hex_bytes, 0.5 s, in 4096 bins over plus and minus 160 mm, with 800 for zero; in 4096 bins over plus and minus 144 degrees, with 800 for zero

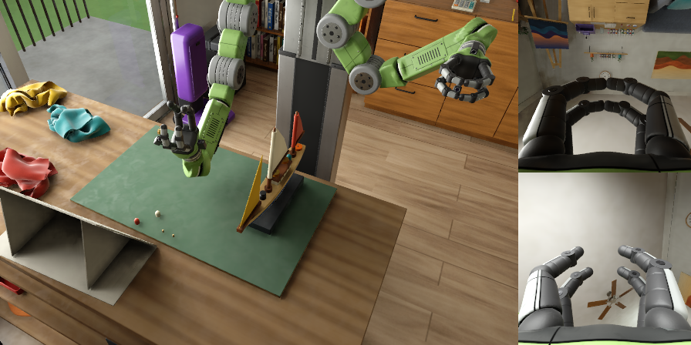R -198 599 812, -8 -92 -38, -15 39 -91, 49, tips 18 -38 147, 18 27 147, -18 28 147, -18 -27 147. L 445 495 780, -45 8 -89, 89 0 -45, 0, tips 19 8 130, 18 -5 130, -18 -6 130, -18 6 130. Base. Camera 935, 1 69 72, 100 -1 0

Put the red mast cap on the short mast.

B78A406217A5A3C86ECB180087D7FB8007F07F88007EC7FB8008007FB8018047FF800800800FFA800800800800800800800800800800800800800800800
